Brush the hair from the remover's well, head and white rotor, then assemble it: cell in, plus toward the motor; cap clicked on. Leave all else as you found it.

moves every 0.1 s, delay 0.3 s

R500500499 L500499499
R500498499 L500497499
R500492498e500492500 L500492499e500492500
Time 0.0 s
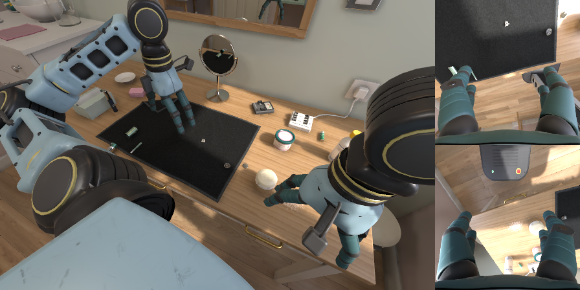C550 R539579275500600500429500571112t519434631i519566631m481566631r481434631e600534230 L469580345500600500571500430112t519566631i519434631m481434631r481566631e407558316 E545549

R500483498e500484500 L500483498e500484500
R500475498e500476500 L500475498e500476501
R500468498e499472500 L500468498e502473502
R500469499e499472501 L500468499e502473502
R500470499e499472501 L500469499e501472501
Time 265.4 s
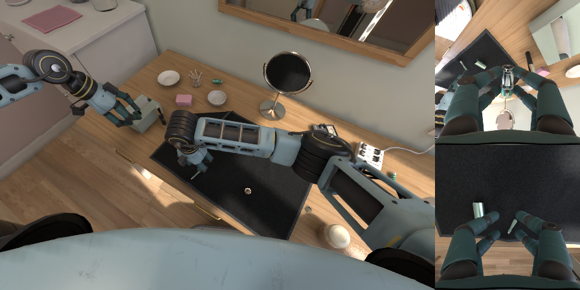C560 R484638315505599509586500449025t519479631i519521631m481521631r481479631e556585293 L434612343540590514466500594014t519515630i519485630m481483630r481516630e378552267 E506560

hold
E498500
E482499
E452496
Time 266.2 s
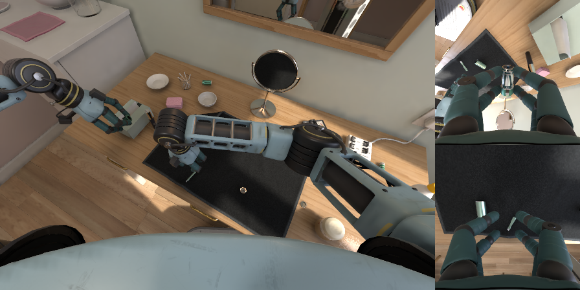C560 R478633312505599509589500455025t519479631i519521631m481521631r481479631e551582295 L426610336539590517460500591014t519515630i519485630m481483630r481516630e376549256 E497559

E431495
hold
hold
hold
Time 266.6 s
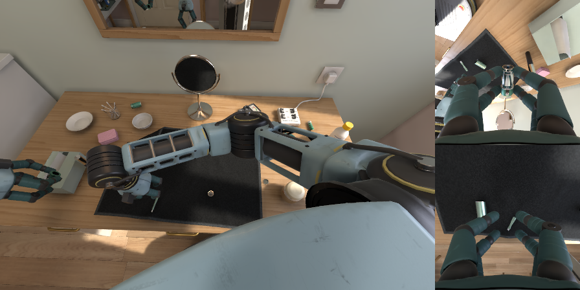C557 R448633294500599510600500498025t519479631i519521631m481521631r481479631e521582311 L391610293528590532424500565014t519515630i519485630m481483630r481516630e380549200 E473558

hold
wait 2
R504505500501506500500t500501500i500497500m500498500r500502500
R507511500502512500500i500496499m500497499r500504499
R511519500503521500500t500504499i500493498m500493498r500507498
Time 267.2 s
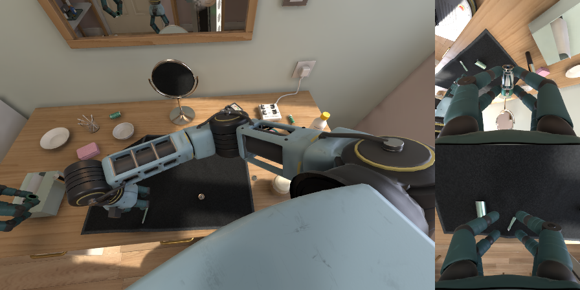C557 R438631290499599510599500512025t519479631i519521631m481521631r481479631e508580316 L381608281523590536416500554014t519515630i519485630m481483630r481516630e383548187 E469557

R513523500504526500500t500501500i500498500m500499500r500502500e505517490
R513523500505526499500t500503500i500494499m500495499r500505499e504516489
R511519500504522499500t500500501i500499500m500500501r500500501e502509493
R507512499503513500500t500503500i500495499m500495499r500505499e500503497
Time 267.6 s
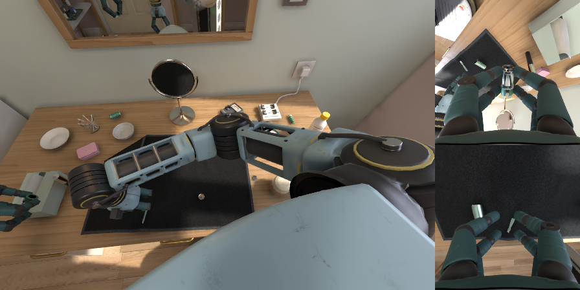C557 R440636290501599513600500496018t519482630i519516630m481517630r481483630e509584315 L381608281523590536416500554014t519515630i519485630m481483630r481516630e383548187 E469557

R504505499t500501500i500500501m500499500r500501500e499500500
R502501500501502500500i500503501m500501501r500498501
hold
Rm500502501
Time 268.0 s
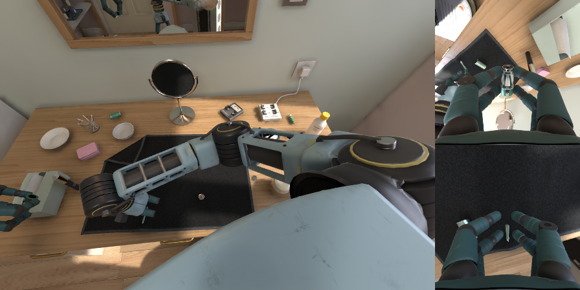C557 R443641290505599516597500474015t519483631i519514630m481516630r481485630e510586313 L381608281523590536416500554014t519515630i519485630m481483630r481516630e383548187 E469557

hold
R501501499500499500500
R501504500501498500500
R501507500502497500500
R500508500503497500500
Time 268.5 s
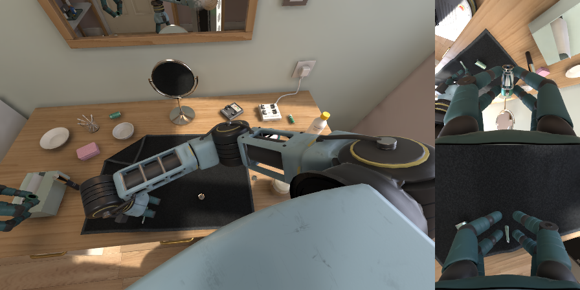C557 R443642290505598517596500472016t519484631i519516631m481516631r481484631e510586313 L381608281523590536416500554014t519515630i519485630m481483630r481516630e383548187 E469557

R500507500502497500500t500504500i500495500m500495500r500505500
hold
Rt500504500i500495500m500495500r500505500
Rt500504500i500495500m500495500r500505500
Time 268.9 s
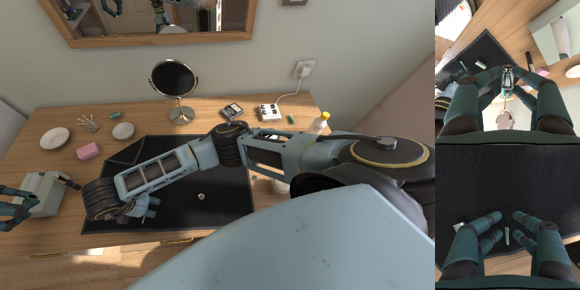C557 R443644291505598519597500475016t519484631i519516631m481516631r481484631e509586313 L381608281523590536416500554014t519515630i519485630m481483630r481516630e383548187 E469557

Rt500504500i500495500m500495500r500505500
Rt500504500i500495500m500495500r500505500
Rt500504500i500495500m500501500r500499500
Rt500504501i500496500
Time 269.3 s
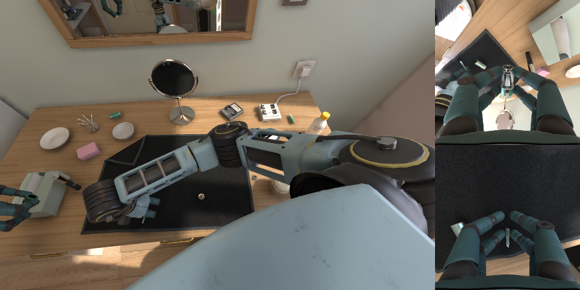C557 R443645291505598520597500477006t519488631i519511631m481511631r481489631e509586313 L381608281523590536416500554014t519515630i519485630m481483630r481516630e383548187 E469557

Rt500499500i500499499m500497499r500503499
Rt500503498i500493497m500491497r500510497
Rt500503498i500494497m500492498r500509498
Rt500504498i500493497m500492497r500509497
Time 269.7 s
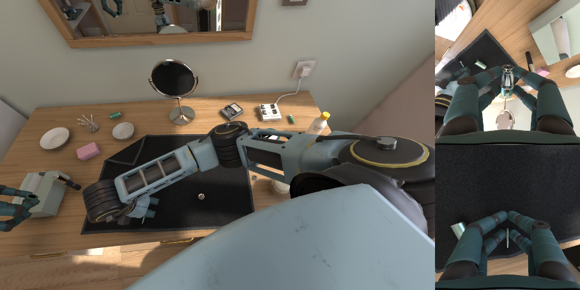C557 R443645291505598520597500477000t519493632i519507632m481510631r481490631e509586313 L381608281523590536416500554014t519515630i519485630m481483630r481516630e383548187 E469557

Rt500503499i500495498m500493498r500507497
hold
hold
hold
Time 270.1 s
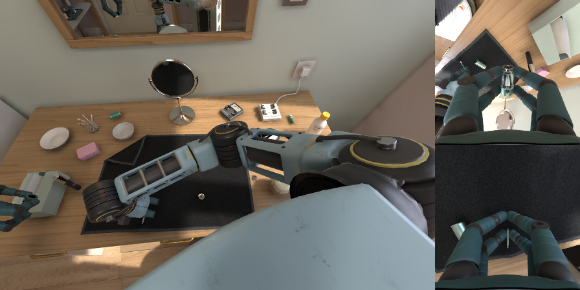C557 R443645291505598520597500477000t519493631i519505631m481508631r481493632e509586313 L381608281523590536416500554014t519515630i519485630m481483630r481516630e383548187 E469557

R502499503501500500500
R503498506t500502499i500496498
R504497508
R503496509500499500500
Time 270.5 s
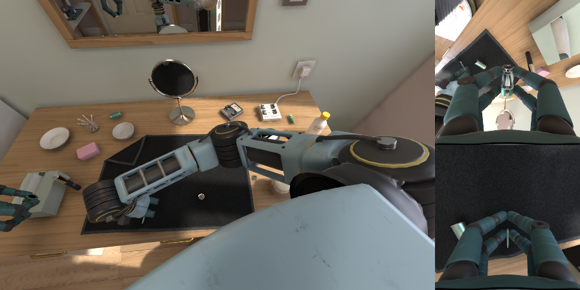C557 R443645291505598520597500477000t519493631i519505631m481508632r481493632e509586313 L381608281523590536416500554014t519515630i519485630m481483630r481516630e383548187 E469557

R500497506497493500500
R496500504495487500500 Li500527485m500528486
R493502502492482501500
R492503501491481501500
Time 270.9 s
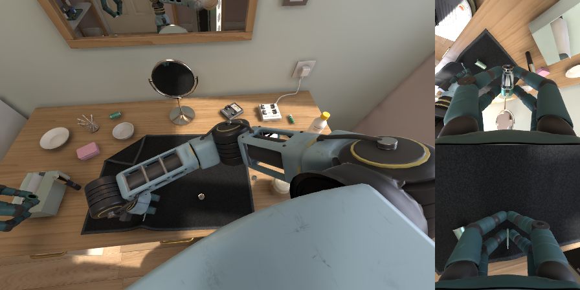C557 R443644293504598520598500479000t519493631i519505631m481508632r481493632e510585314 L381608281523590536416500554014t519515630i519485630m481483630r481516630e383548187 E469557

R492502500491480501500
R493502500492481501500
R495501500494486501500
R498501500
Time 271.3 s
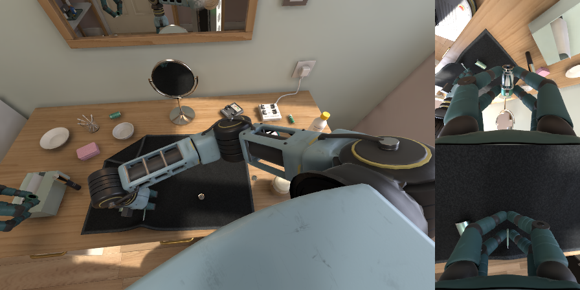C557 R441645294501599512600499497000t519493631i519505631m481508632r481493632e511584316 L381608281523590536416500554014t519515630i519485630m481483630r481516630e383548187 E469557

Rt500502499
hold
hold
R501495500506501501500i500497498
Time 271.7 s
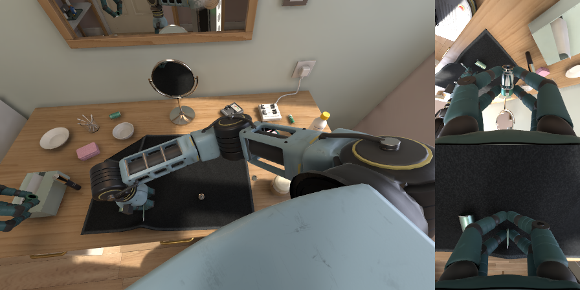C557 R439645294499600506599500512000t519492631i519505631m481508632r481493632e511584316 L381608281523590536416500554014t519515630i519485630m481483630r481516630e383548187 E469557

R501491500512501501500
R501488500517500502500
R501487500519500502500
R501487500519500502500
R501487501518501502500
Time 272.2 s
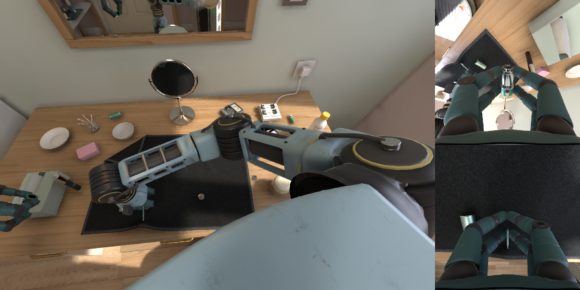C557 R439644294499599513599500512000t519493630i519506630m481508632r481493632e510582316 L381608281523590536416500554014t519515630i519485630m481483630r481516630e383548187 E469557

R501491500513500502500
R501495500507500501500e493493498
hold
hold
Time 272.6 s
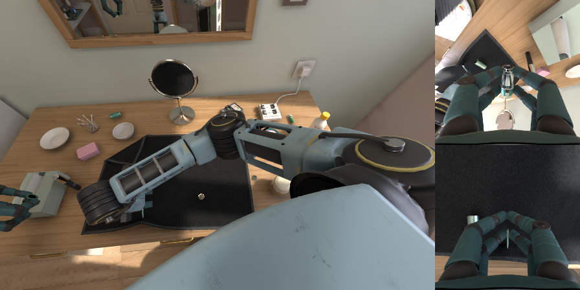C557 R439640295496595532599500511000t519493630i519506630m481508632r481493632e507580315 L381608281523590536416500554014t519515630i519485630m481483630r481516630e383548187 E469557

hold
hold
R501504499493500499500
R500508498486500498500
